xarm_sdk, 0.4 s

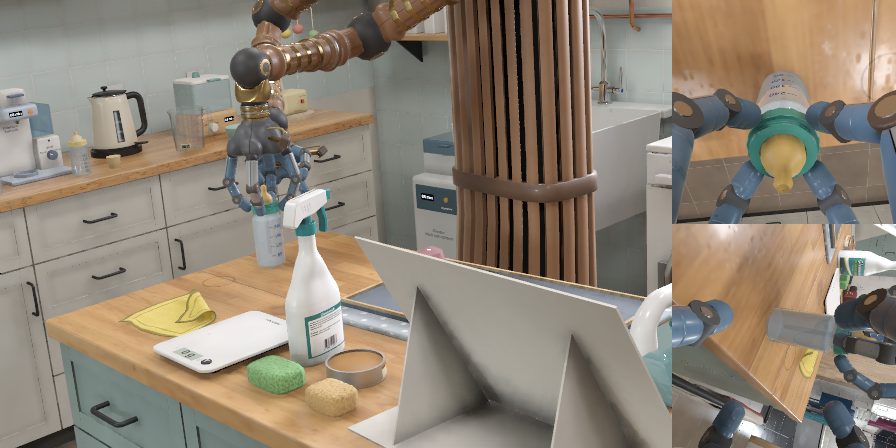R 478 -150 108, 41 81 -42, 77 -5 64, 110, tips 0 -65 179, 65 0 179, 0 64 179, -64 0 179. L 601 -5 134, 0 0 -100, 70 72 0, 56, tips 0 37 179, 38 0 179, 0 -39 179, -38 0 179. Camera 1559 1820 632, -51 -82 -26, -83 54 -9
right.set_servo_cartesian([478.3, -149.6, 107.5, 123.5, -40.0, 130.1])
right.set_gripper_position(478)
right.move_thumb(0.0, -65.2, 178.8)
right.move_index(64.6, 0.0, 178.6)
right.move_middle(0.0, 64.3, 178.6)
right.move_ring(-64.4, 0.0, 178.6)
left.set_servo_cartesian([601.5, -4.8, 134.2, 179.9, 0.1, 135.7])
left.set_gripper_position(245)
left.move_thumb(0.0, 37.2, 178.7)
left.move_index(38.1, 0.1, 179.0)
left.move_middle(-0.2, -38.7, 179.0)
left.move_ring(-37.8, -0.3, 178.5)

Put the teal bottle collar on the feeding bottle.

right.set_servo_cartesian([478.3, -149.5, 107.5, 123.6, -39.9, 130.1])
right.move_thumb(0.0, -65.2, 178.9)
right.move_index(65.0, 0.0, 178.6)
right.move_middle(0.0, 64.9, 178.7)
right.move_ring(-65.0, 0.0, 178.6)
left.set_servo_cartesian([600.5, -5.5, 133.4, 179.9, -0.1, 160.6])
left.set_gripper_position(306)
left.move_thumb(0.0, 44.7, 178.5)
left.move_index(44.7, 0.2, 178.8)
left.move_middle(-0.1, -45.7, 179.0)
left.move_ring(-45.3, -0.4, 178.5)
